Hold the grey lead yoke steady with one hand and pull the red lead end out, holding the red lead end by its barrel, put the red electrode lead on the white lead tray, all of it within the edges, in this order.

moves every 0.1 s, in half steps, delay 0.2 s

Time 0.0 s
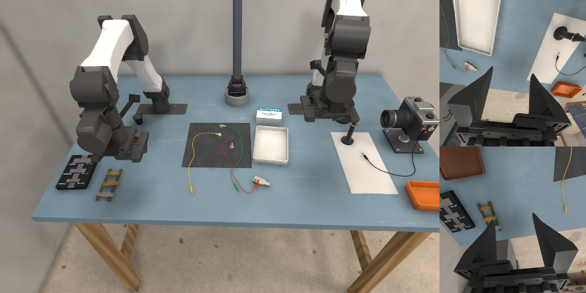C546 R434642384501600503600499493075 L568629396500600501600500493075

hold
R507498501496492500500 L493504495501496502500
R519494501488480502493 L481510486501490502495
R535492501479462503500 L468516476502482503500
R552492499471448505496 L459522472505474504496
R561494498466438505500 L454528471506470506500
R563494497464436506495 L454530471506468506497
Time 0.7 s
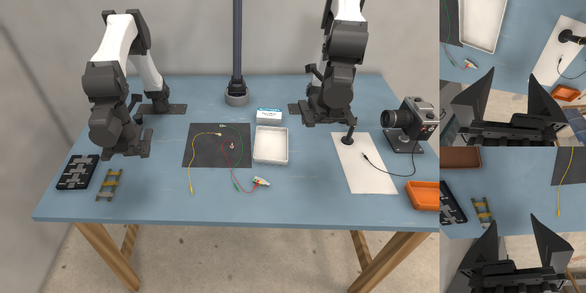C546 R439642384500600494599500511064 L564631393498600503600501502066

R560494496466438505500 L455528473505468504500
R561496498465438503496 L455528473505468504496
R561498498465436503500 L451530470506468506500
R562498500465434503495 L451530470506468506497
R564496499465436503500 L453530469505468504500
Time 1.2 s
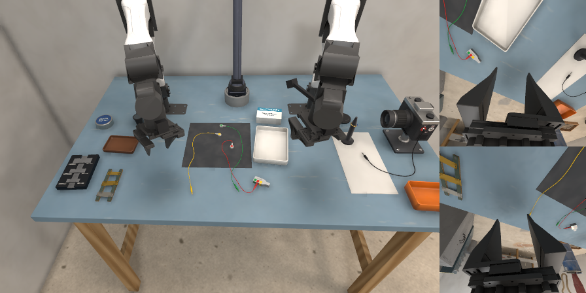C546 R455641383508594467580514558055 L554638388494600507596504529059

R566496500465436503496 L454530471505468504496
R567498501466436505500 L454530471507468505500
R568498503466436505496 L454530471507468505497
R569498505467436502500 L453530469507468505500
R567496506467436502495 L452528472507468505496
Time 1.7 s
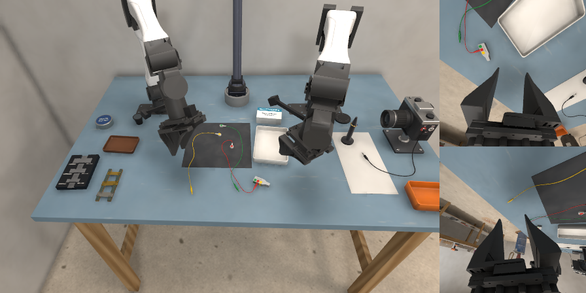C546 R471641383527583451539537584042 L544645381488599511584504554049

R569496505465434503500 L452528472507468505500
R569494505465434503496 L453530474507468505497
R569500505468436504500 L452532472507468505500
R567512506471436505495 L452532472507468505500
R568516508471436505500 L459528475506472503500
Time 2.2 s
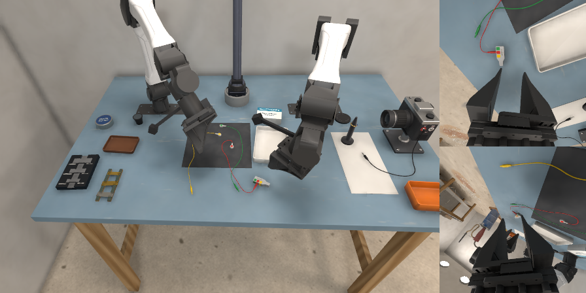C546 R487641383552570452491561579033 L534652375482598512566503575042

R567516509471436505500 L466522480506478503500
R561508507472442504500 L476514486504486503500
R549500502476454502500 L484508493501492502497
R534498499484470500500 L491504496501498502497
R518498499493486499497
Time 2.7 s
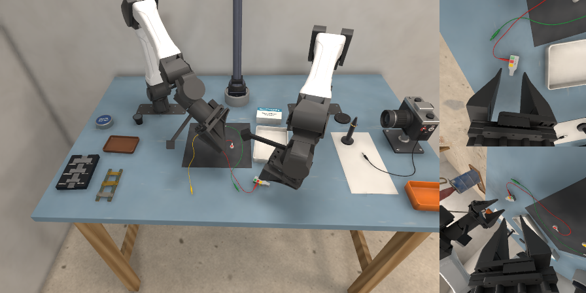C546 R502642384572561466456577546028 L527656371478597513550500586042

R511496499497494499497
L494504501
hold
L496504500
L496504500500500500500
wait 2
L498512501503500501500
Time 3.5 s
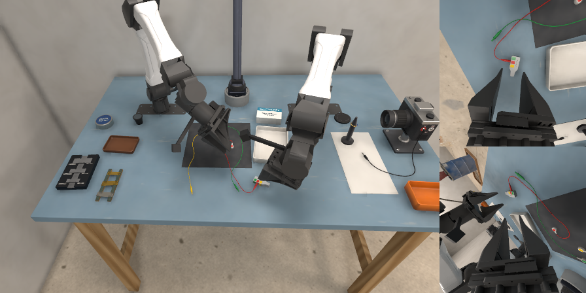C546 R505642384574560470452579539025 L527656370477597513550500587039

L504526503506500499497
L505540504508500498500
L504550507511500499500
L504550507
L506544506
